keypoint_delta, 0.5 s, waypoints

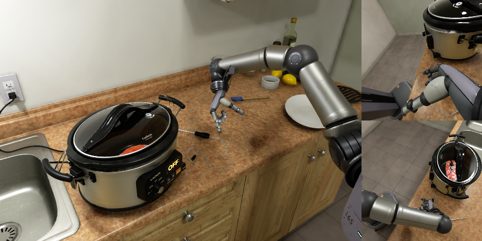R 173 528 818, 62 56 -55, -78 44 -44, 61, tips 13 -11 103, 13 89 104, 5 36 63, -9 34 56. Camera 1597, 0 54 84, 100 -1 0

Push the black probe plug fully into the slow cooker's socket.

R477561505476514470462482471t500500500i500500500m500500500r500500500
